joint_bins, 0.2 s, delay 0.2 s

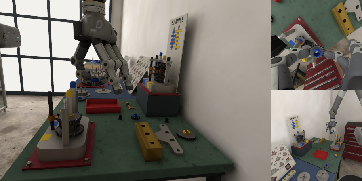R joints 18 24 -17 126 4 34 -2, 423 -243 202, 3 -3 -100, 63 -78 4, 38, tips 0 -32 159, 30 97 176, 0 30 160, -30 99 175. Torso joints 886. Base. Camera 356 -711 300, 37 89 -25, 93 -37 8

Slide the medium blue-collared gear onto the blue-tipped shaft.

133 116 135 143 123 123 101 39 128 128 128 128 128 128 128 128 128 128 128 128 128 128 128 128
